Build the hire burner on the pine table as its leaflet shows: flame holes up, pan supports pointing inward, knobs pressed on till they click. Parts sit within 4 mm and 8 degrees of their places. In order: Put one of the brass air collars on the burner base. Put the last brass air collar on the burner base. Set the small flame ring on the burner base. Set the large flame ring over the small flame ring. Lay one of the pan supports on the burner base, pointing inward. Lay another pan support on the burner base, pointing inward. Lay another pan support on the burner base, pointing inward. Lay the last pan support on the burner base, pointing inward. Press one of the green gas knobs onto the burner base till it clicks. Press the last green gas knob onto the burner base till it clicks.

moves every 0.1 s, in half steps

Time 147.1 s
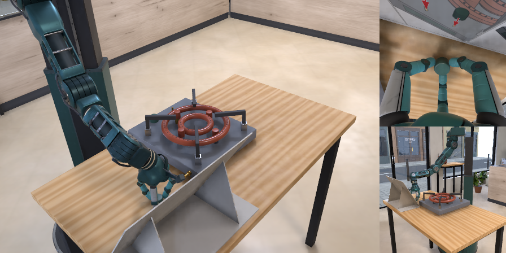C535 R465700442500600500415500448029t500476650i519511650m481511650e410627484

Rt500499501i502501501m499501501
Rt500507498i490494496m510494496
Rt500519491i476486486m525486485
Rt500526485i468481477m532481476
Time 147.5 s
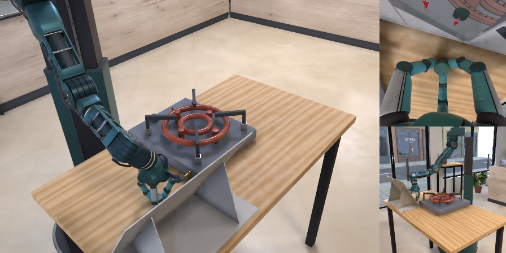C535 R465700442500600500415500448027t500477651i518510650m482511651e410627484

R500496500i470483479m531482478
R501476502t500524487m530483479
R502452511
R508430540498500501500
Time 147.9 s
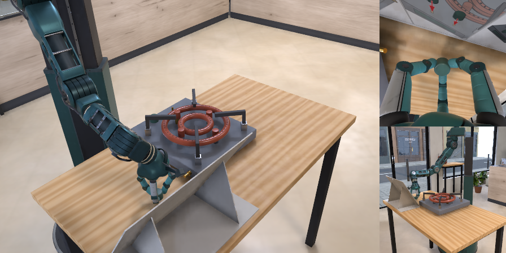C535 R465695442500600500415500448026t500477650i518510650m482510650e410629485

R515420573498498504500
R518424600
R519430613499498506500
R519438620499498506500
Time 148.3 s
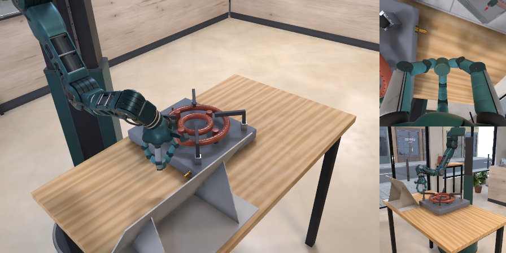C535 R468678464497600497416496447026t500477650i518510650m482510650e408636497

R519442620498498504500
R515448623
R515450625499500503500
R514454628
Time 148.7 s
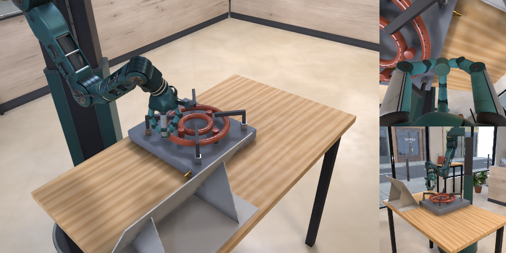C535 R471667489496600495416494446026t500477650i518510650m482510650e408640509

R512460629
R511472630
R509484631502502499500
R507500632
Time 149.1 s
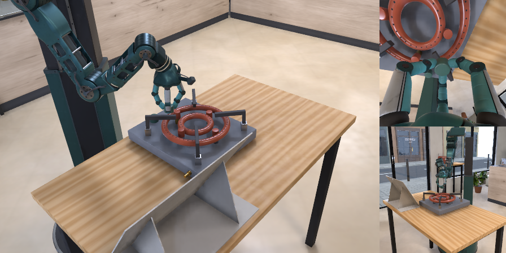C535 R473662516496600496415494447026t500477650i518510650m482510650e409642520

R504516632503502498500
R501530629504500495500
R500542625506500494500
R499554619
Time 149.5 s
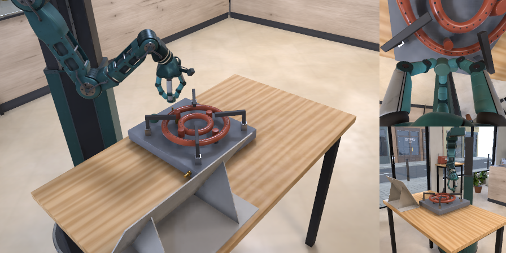C535 R473667540498600497415497447026t500477650i518510650m482510650e403644530

R498562607505502497500
R498558572
R500542533502500496500
R500524507
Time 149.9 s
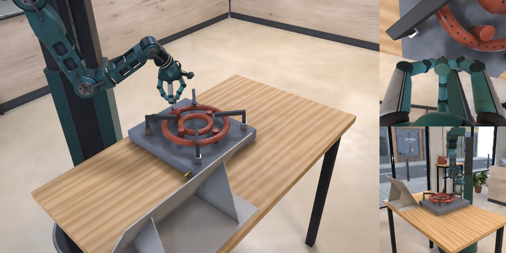C535 R473679556500600499415499448026t500477650i518510650m482510650e398646534

hold
R501500497502500499500
hold
R500500500
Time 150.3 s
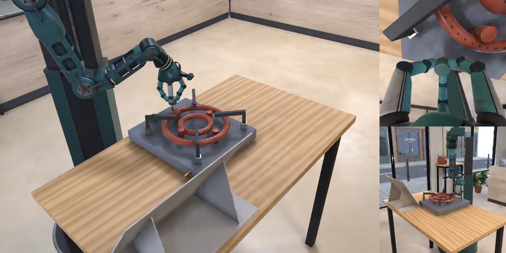C535 R473679556500600500415500448026t500477650i518510650m482510650e398646534

R500504500
R497508499500502500500
R496512498
R499512498
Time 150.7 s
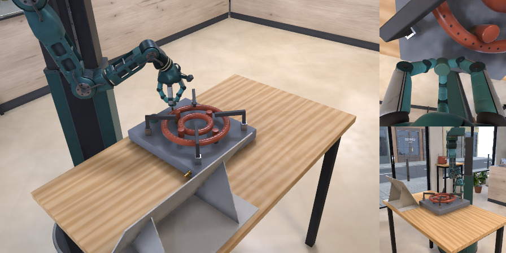C535 R472681556500600500414500448026t500477650i518510650m482510650e397646534

R500512500
R500512500
R500512500
R500512500
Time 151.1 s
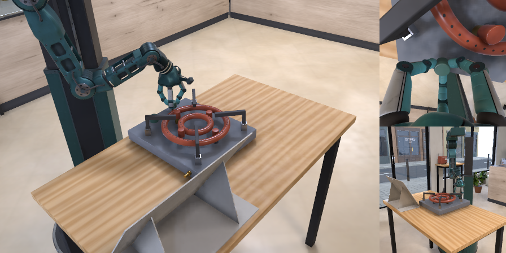C535 R472684556500600500414500448026t500477650i518510650m482510650e396646533

R500512500
R500512500
R500510500
R500512500
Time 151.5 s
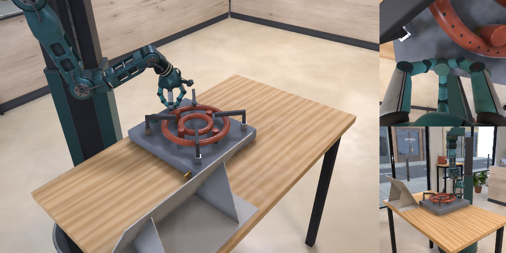C535 R472686556500600500414500448026t500477650i518510650m482510650e395647533

R500512500
R500512500
R502512499
R500514500
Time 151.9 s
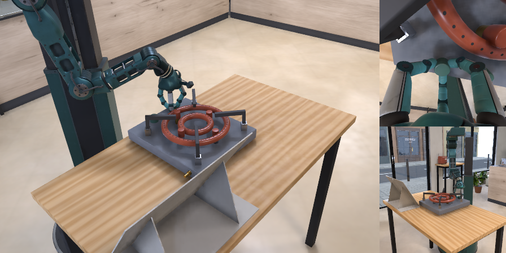C535 R472688556501600500414501448026t500478650i518510650m482510650e395647533

R500518500
R500522500501500502500
R502526499
R502520499
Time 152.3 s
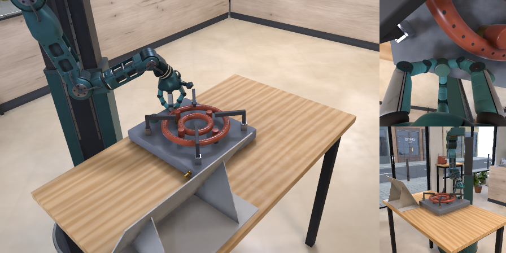C535 R472688556501600501414502448026t500478650i518510650m482510650e394647533

R502514499
R502510499
R502506499
R502502499
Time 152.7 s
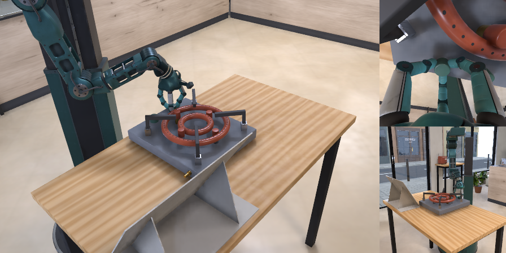C535 R472688556500600501414501448026t500478650i518510650m482510650e394647533

R502496499
R502494499
hold
hold
R502496499t500512494i484491491m517490491
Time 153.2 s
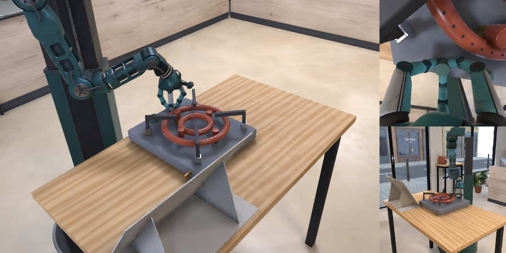C535 R472688556500600501414500448026t500477650i518510650m482510650e395647533

R503498501t500501500i499500500m501500500
Rt500499500i501500500m499500500
Rt500499500i501501500m499501500
R500494500t500498499i501501499m499500499
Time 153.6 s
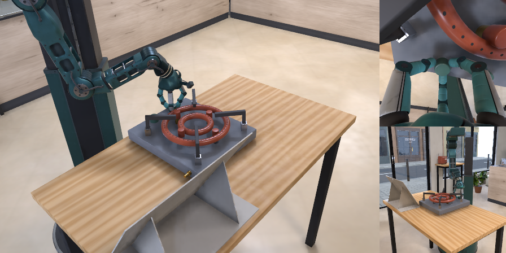C535 R472688556500600501414500448031t500475651i520512651m479512651e395647533

R500488500t500498500i501501500m499501500
R500472500t500490501i510506501m491505500
R498452501t500484502i515509502m483510501
R494424506500498500500t500479502i519511502m481511501
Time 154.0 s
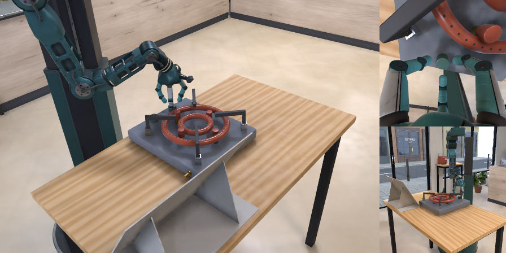C535 R472682556500600501414501448049t500466651i528516652m472516652e396646533

R487406513498494501500t500479501i518510501m482510501
R474400526498488501500t500480500i517510500m484509500
R464406537498484501500t500481500i517510500m484509500
R456412546496482500500t500482500i517510500m484509500
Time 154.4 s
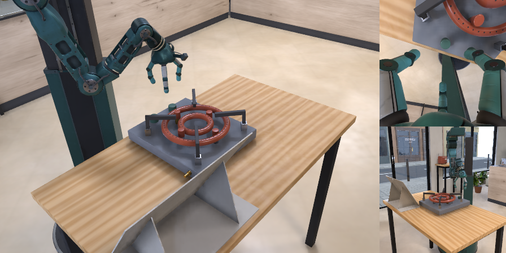C535 R467660561501600500419501441104t500438653i552530653m449530653e402645536

R453418549496480500500t500485500i517510500m483510500
R461436539497484502500t500482500i516509500m484509500
R474458526499490503500i514508499m486508499
R487478513499494503500
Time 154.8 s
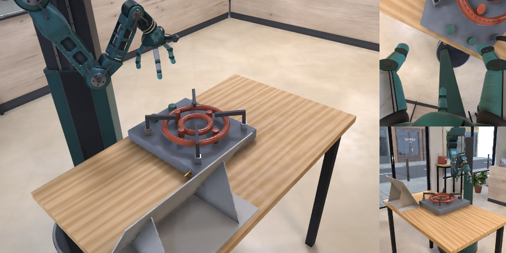C535 R460649568502600498425500434144t500419653i569540653m431540653e407642542

Rt500496500m496502500
Rt500498500
hold
hold
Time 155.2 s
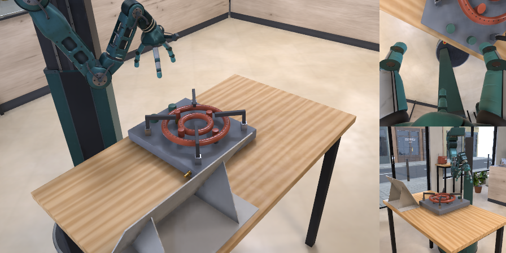C535 R459648569501600497426499433148t500415653i573542652m427542652e408642542

hold
hold
hold
hold
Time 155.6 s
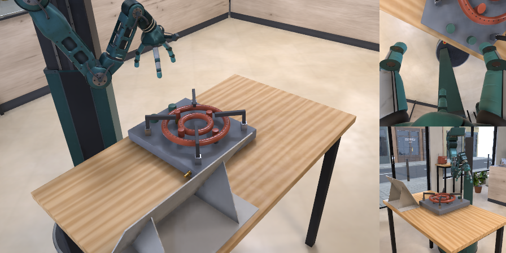C535 R459648569501600497426499433148t500415653i574542652m427542653e408642542

hold
hold
hold
hold
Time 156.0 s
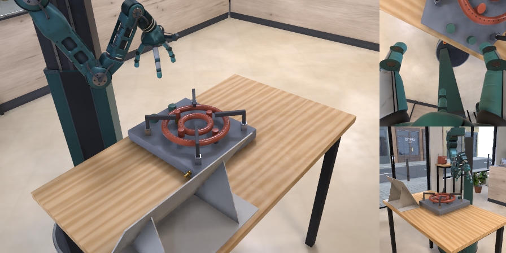C535 R459648569501600497426499433148t500415653i574542652m427542653e408642542

done
